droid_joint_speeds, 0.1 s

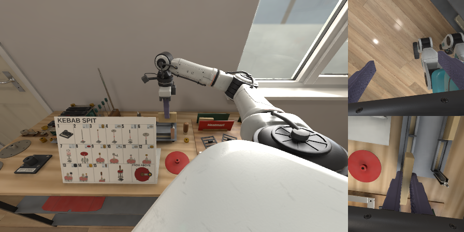R joints 77 69 -65 94 -93 104 -14, 449 -429 194, -1 0 -100, 61 -79 0, 15. L joints 12 127 26 129 -38 92 -135, 248 279 365, 0 0 -100, 0 -100 0, 128. Torso joints 338. Base. Head -52 38. Camera 123 -68 560, 49 -62 -61, -79 -61 0

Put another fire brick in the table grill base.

[0.18, -0.78, -0.06, -0.66, -0.24, 0.09, 0.08, 1.00, 0.00, -0.01, 0.00, 0.00, 0.00, 0.00, 0.00, 0.00, 0.000, 0.000, 0.000, 0.00, 0.00, 0.00]
